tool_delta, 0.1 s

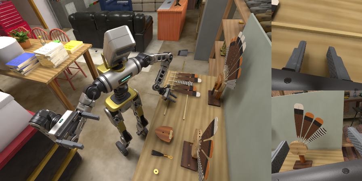R -217 427 234, 97 7 -24, -23 -11 -97, 110. L 261 944 784, 79 53 -30, -40 8 -91, 40. Base. Camera 1015, -7 71 70, 99 10 0

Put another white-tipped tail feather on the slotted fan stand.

L478451487499483497500 B500500500
